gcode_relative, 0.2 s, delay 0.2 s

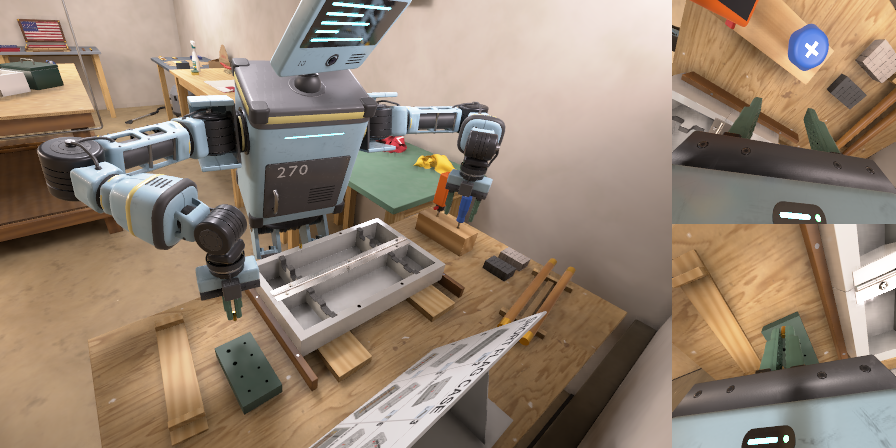R 449 -294 97, 0 0 -100, 1 100 0, 6. L 362 379 159, 0 -1 -100, 82 58 0, 60. Base. Camera 969 -333 643, -75 38 -54, 41 91 6

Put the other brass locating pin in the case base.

T1 G91 G1 X-4.4 Y6.1 Z10.2 A0.0 B0.1 C0.5 S0.5
